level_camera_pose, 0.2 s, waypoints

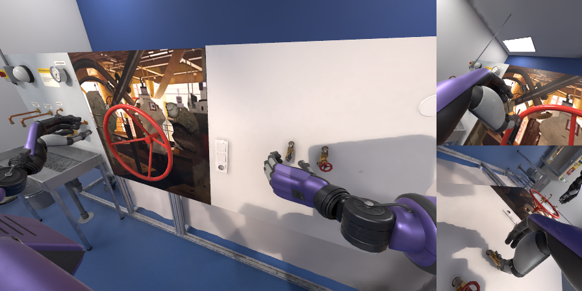R 303 394 563, 35 0 94, -88 33 33, 56, tips 26 41 218, 37 123 219, 7 123 219, -22 124 213, -48 127 191. L -698 293 768, 47 7 88, 73 54 -43, 60, tips 26 -39 217, 37 -125 219, 7 -126 219, -22 -126 213, -48 -130 191. Camera 1559, 0 46 89, 100 0 0
R576598391535500594412533533056t500500500i500500500m500500500r500500500l500500500 L325573442547507588573554457060t500500500i500500500m500500500r500500500l500500500

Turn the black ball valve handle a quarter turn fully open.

R574598385536500593412533534056 L326573442547507588573554457061t500499500
